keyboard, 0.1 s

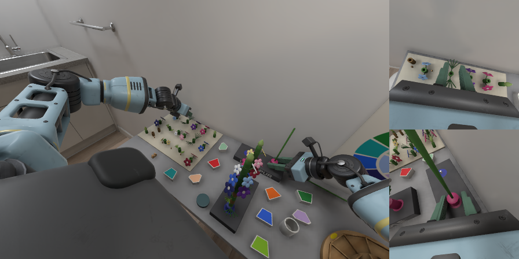R 312 485 342, -48 65 59, 78 1 62, 34. L -37 453 629, 41 73 54, 79 0 -61, 25. Base. Head 44 42. Camera 522, 0 67 74, 100 0 0

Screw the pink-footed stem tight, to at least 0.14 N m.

-
